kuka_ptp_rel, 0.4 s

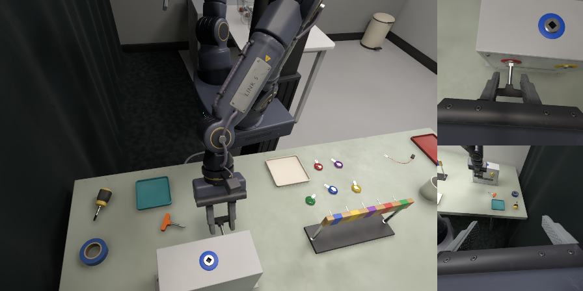R joints -30 -16 -7 112 30 52 97, 335 -45 399, 32 82 -48, 93 -17 33, 110. L joints 24 6 -17 115 -62 36 -94, 306 560 115, 6 51 -86, 99 -12 0, 36. Torso joints 500. Camera 441 788 686, -28 -61 -74, -93 35 6

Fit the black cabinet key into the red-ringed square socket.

L: PTP_REL {A1 -1.52, A2 -4.85, A3 1.73, A4 -2.05, A5 5.04, A6 6.43, A7 -6.34}
